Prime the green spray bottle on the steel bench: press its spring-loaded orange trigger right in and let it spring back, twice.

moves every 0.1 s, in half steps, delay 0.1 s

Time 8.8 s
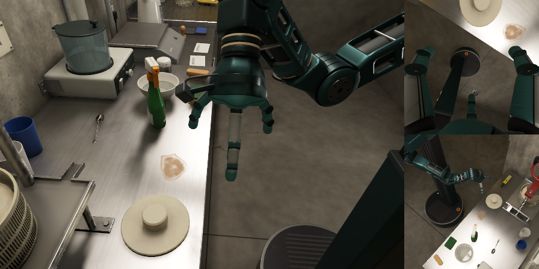C540 R513580345500600500508500600148t500416653i573542653m427542653e563564375

hold
R497502511497502506500t500506500i495497500m505497500
R490506527494504514500t500512500i490494500m510494500
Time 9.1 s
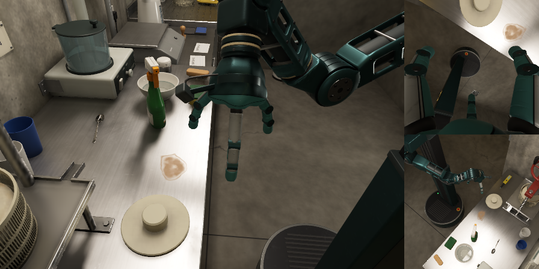C540 R512580346499600499508501600148t500417653i571541653m429541653e563565376

R487508549493504524500t500511500i491495500m510495500
R490508569493500533500t500506502i491495503m509495503
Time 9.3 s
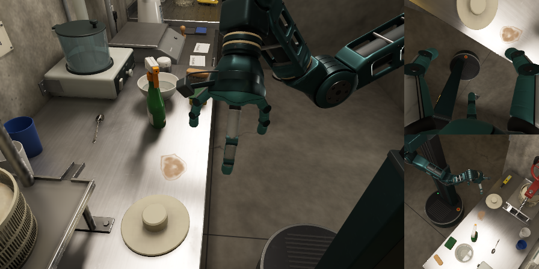C540 R511580348494600498509503600134t500425653i565538653m435538653e564566377

R488506588496496538500t500496500i500500499m500500499
R487504598497492540500t500498499i500500499m500500499
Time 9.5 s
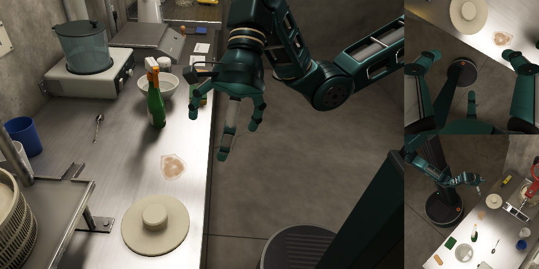C540 R510581356481598495508507599126t500428654i561535654m439535654e566571382

R480504605498490538500t500501498
R476506609500490537500t500505501i495497501m505497501
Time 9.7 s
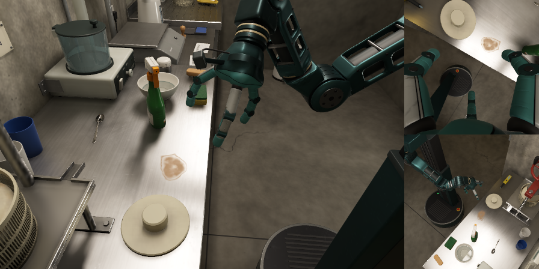C540 R507581369464593493503509600128t500426653i562536653m438536653e571579392

R471508613498488538500t500517501i479488501m521488501
R468508613496486538500t500501500i501500500m499501500
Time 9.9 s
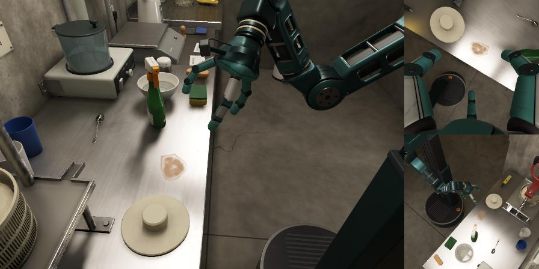C540 R504582380453588491498509600113t500432654i555532654m445532654e574582399

R466508613494488537500
R461510612491490537500
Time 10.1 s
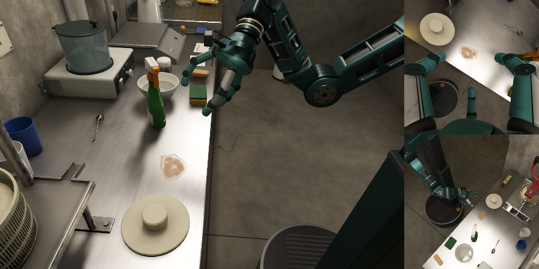C540 R500582392442580486492511599117t500431653i557533654m443533654e578584407

R460510610493492535500
R459512609494494534500
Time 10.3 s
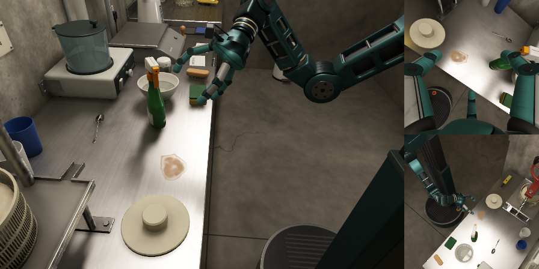C540 R495583403433572482487513598125t500429653i561535653m439535653e581585413

R459512606498498530500
R459514600503504525500
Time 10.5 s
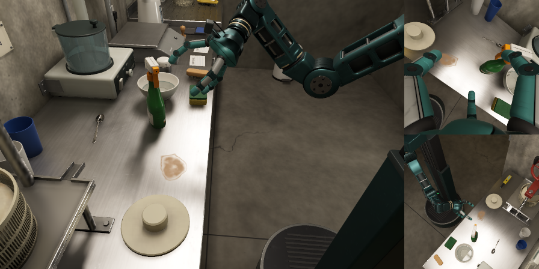C540 R491584414426564480484513598125t500429653i561535653m438536653e582584419

R460512590507508521500
R463512579508508517500
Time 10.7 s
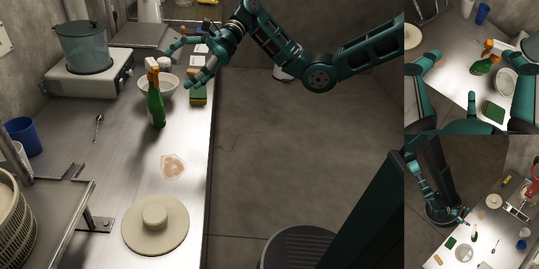C540 R486586424421558483486510599126t500429653i562536653m438536653e582583423

R467512566508508514500
R470512552507508510500
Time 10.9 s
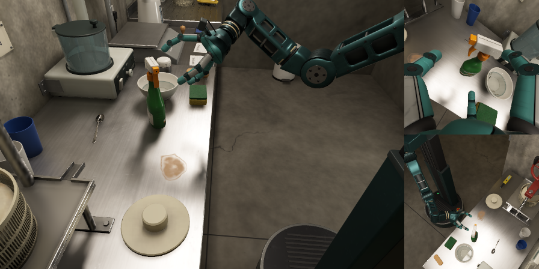C540 R483587431417555486488507599126t500429653i562536653m438536653e581581425

R479510532506508506500
R490504516
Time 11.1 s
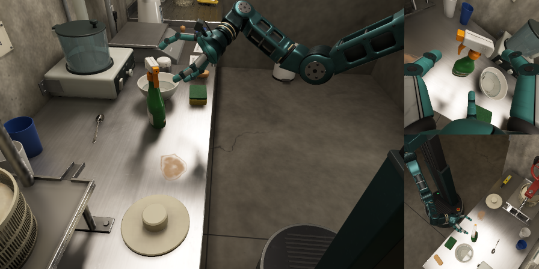C540 R480588434416553489490505599126t500429653i562536653m438536653e581580426

hold
hold
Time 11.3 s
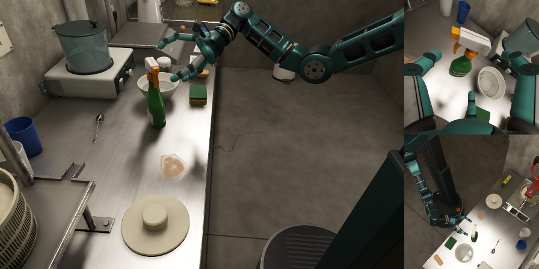C540 R480588436416553490491504600126t500429653i562536653m438536653e581579427

hold
hold
R484510496
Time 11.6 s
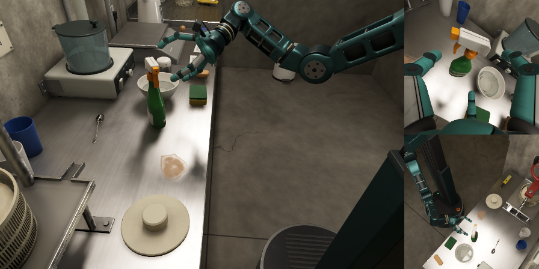C540 R480588436416553491491504600126t500429653i562536653m438536653e581579427

R466522491
R455528491500502500500
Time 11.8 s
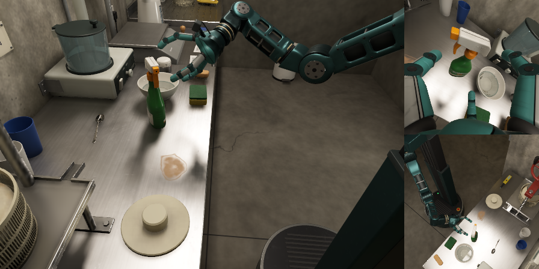C540 R478589435416553490491504600126t500429653i562536653m438536653e579578426

R455528494
R462522496
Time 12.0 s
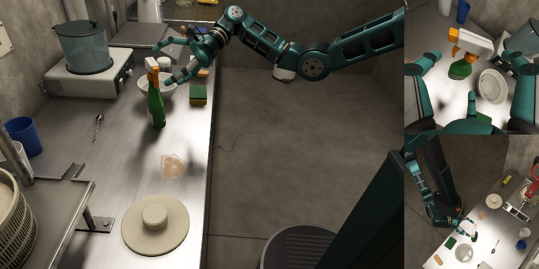C540 R474591434416553491492504600126t500429653i562536653m438536653e578577426

R473516496
R487510499
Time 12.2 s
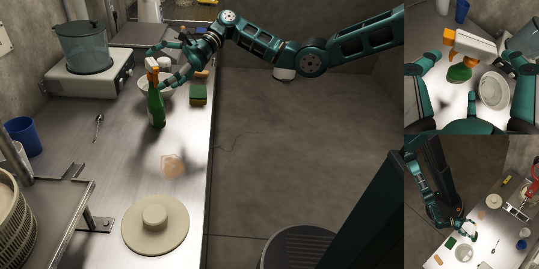C540 R469594434416553491492504600126t500429653i562536653m438536653e574573426

hold
hold
